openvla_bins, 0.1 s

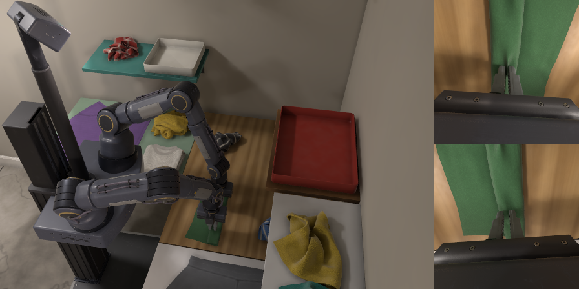R -17 332 1627, 2 71 70, 98 14 -17, 10. L 10 247 1716, 2 72 70, -97 -14 17, 6. Base. Camera 2154, -2 -71 -70

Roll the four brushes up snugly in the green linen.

128 128 128 128 128 128 23 128 128 128 128 128 128 21 128 128 128
